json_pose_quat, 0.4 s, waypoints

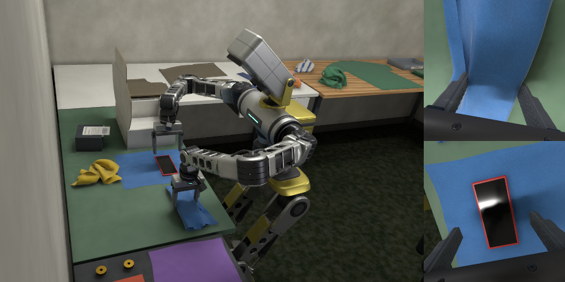R 384 -192 84, 0 18 -98, 100 -1 0, 100. L 396 88 31, 0 -5 -100, 100 1 0, 72. Base. Camera 790 1038 895, -38 -78 -50, -92 38 11
{"right": {"position": [0.384, -0.192, 0.084], "rotation": [0.062, -0.707, -0.701, -0.064], "gripper": 0.100}, "left": {"position": [0.396, 0.088, 0.031], "rotation": [0.018, 0.704, 0.709, -0.017], "gripper": 0.072}, "base": [0.000, 0.000, 0.000]}

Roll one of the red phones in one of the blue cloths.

{"left": {"position": [0.397, 0.105, 0.070], "rotation": [0.021, 0.621, 0.783, -0.015], "gripper": 0.066}}
